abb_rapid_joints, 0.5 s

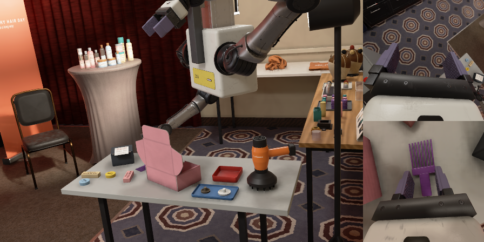R joints -39 31 5 105 50 -27 152, 262 -390 37, 64 20 -74, 30 -95 0, 46. L joints 21 128 7 125 -79 48 45, 415 378 752, 82 0 -57, 0 -100 0, 94. Torso joints 530. Base. Camera 822 1564 830, -35 -89 -28, -91 39 -11
T_ROB_R: MoveAbsJ [-39.0,31.2,4.7,105.1,49.9,-26.8,151.8], vmax, fine, tool0;
T_ROB_R: g_MoveTo 45.8;
T_ROB_L: MoveAbsJ [21.3,127.8,7.2,125.2,-78.8,47.5,45.0], vmax, fine, tool0;
T_ROB_L: g_MoveTo 94.0;
Set_torso [529.7];
Set_base [0.0,0.0,0.0];

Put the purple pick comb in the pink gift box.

T_ROB_R: MoveAbsJ [-37.0,29.0,4.9,102.6,51.5,-27.5,147.8], vmax, fine, tool0;
Set_base [-0.1,-0.1,0.0];
